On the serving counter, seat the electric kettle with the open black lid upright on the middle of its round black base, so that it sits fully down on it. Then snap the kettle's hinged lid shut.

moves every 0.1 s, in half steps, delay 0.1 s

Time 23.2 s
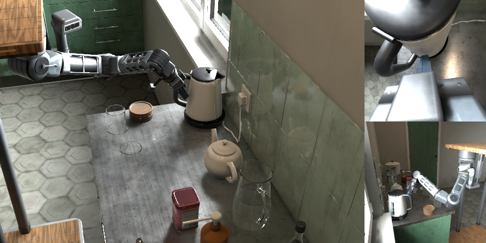C535 R507746644547585524546500411000e418731684

R508498501
R506496499
R502496500
hold
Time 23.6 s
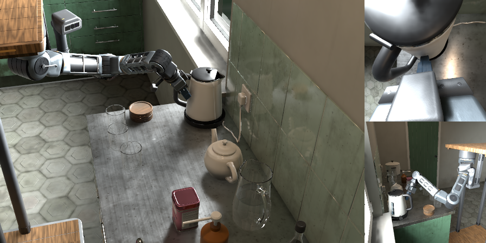C535 R509746644547585524546500411000e419731684

hold
R504498501
R506498501
R506498501
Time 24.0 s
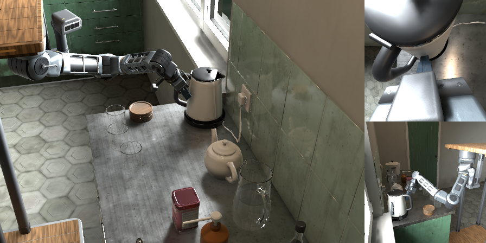C535 R510746644547585524546500411000e419731684

hold
R502496500
hold
hold
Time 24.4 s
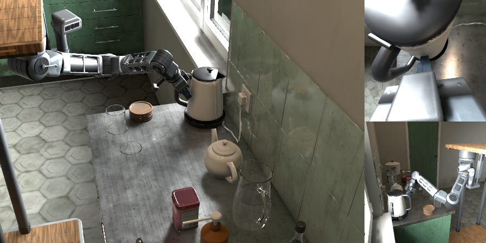C535 R510746645547585524546500411000e419731684

R500498500
hold
R494494497
R487486490500500498528
